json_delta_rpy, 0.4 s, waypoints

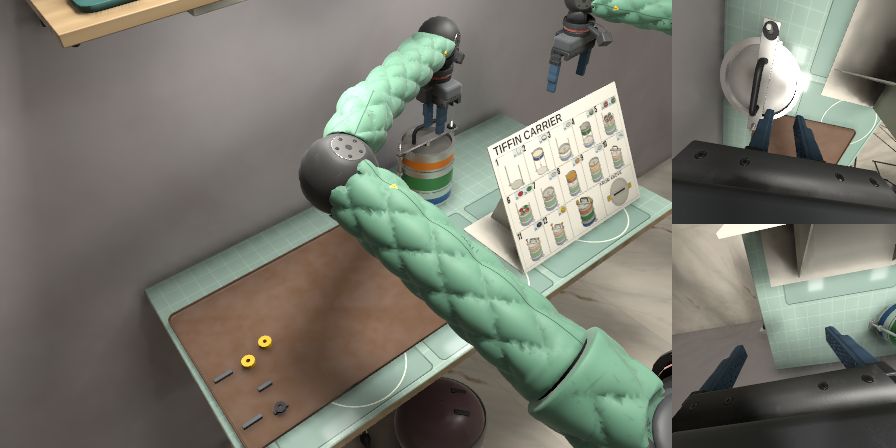R 733 -518 241, 0 0 -100, 1 100 0, 110. L 819 -136 240, 1 -1 -100, -100 6 -1, 29. Base. Camera 65 690 946, 61 -42 -67, -62 -78 -8

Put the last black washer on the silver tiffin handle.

{"right": {"position": {"x": -0.4, "y": -0.4, "z": 0.1}}, "left": {"position": {"x": -51.3, "y": 140.0, "z": -32.2}, "rotation": {"roll": 0.1, "pitch": 0.4, "yaw": -0.1}, "grip": 0.32}}
